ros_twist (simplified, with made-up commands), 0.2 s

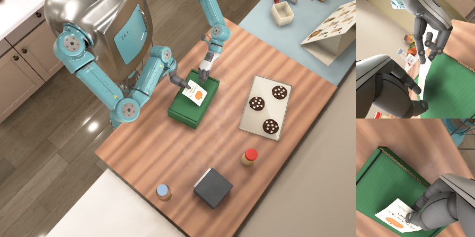R 404 -36 1036, 89 0 -45, -44 12 -89, 0, tips 15 43 124, 16 53 125, 6 45 62. L 454 38 1031, 16 -35 -93, 7 94 -34, 6, tips 15 -32 124, 15 -62 125, 6 -44 74. Base. Camera 674 -604 2250, -18 31 -93, 89 46 -2

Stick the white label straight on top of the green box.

right_twist: {linear: {x: -0.003, y: 0.005, z: -0.003}, angular: {x: 0.00, y: 0.00, z: 0.00}}
right_gripper: {position: 0.001}
right_thumb: {thumb_x: 0.000, thumb_y: 0.000, thumb_z: 0.000}
right_index: {index_x: 0.000, index_y: 0.000, index_z: 0.000}
right_middle: {middle_x: 0.000, middle_y: 0.000, middle_z: 0.000}
left_twist: {linear: {x: 0.000, y: 0.000, z: 0.000}, angular: {x: 0.00, y: 0.00, z: 0.00}}
left_gripper: {position: 0.006}
left_thumb: {thumb_x: 0.000, thumb_y: 0.000, thumb_z: 0.000}
left_index: {index_x: 0.000, index_y: 0.000, index_z: 0.000}
left_middle: {middle_x: 0.000, middle_y: 0.000, middle_z: 0.000}
cmd_vel: {linear: {x: 0.000, y: 0.000}, angular: {z: 0.00}}
